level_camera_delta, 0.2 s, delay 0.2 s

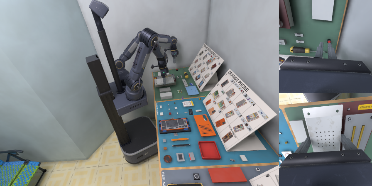R 99 660 1074, 0 100 -1, 3 1 100, 92. L 255 644 1386, 0 100 0, 4 0 100, 14. Base. Camera 766, -11 57 81, 98 19 0

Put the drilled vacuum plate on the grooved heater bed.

R503506607501500500490 L500500500 B500500500
